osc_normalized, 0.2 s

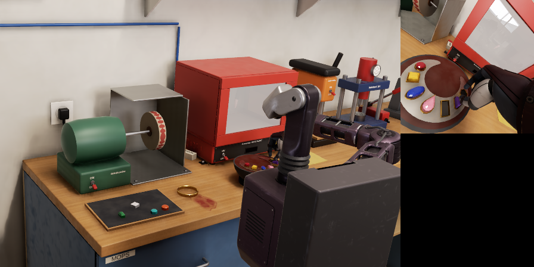R 548 -369 101, 15 7 -99, 99 1 15, 7, tips 12 27 103, 13 56 106, 5 36 62, -8 33 55, -18 32 50. Base. Camera -725 710 733, 81 -49 -33, -49 -87 8

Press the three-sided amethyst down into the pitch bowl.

[-0.001, 0.001, -0.020, 0.000, 0.000, 0.000, 0.56, -0.001, -0.011, 0.001, 0.000, 0.000, 0.000, 0.000, 0.000, 0.000, 0.000, 0.000, 0.000, 0.000, 0.000, 0.000, 0.000, 0.000, 0.000]
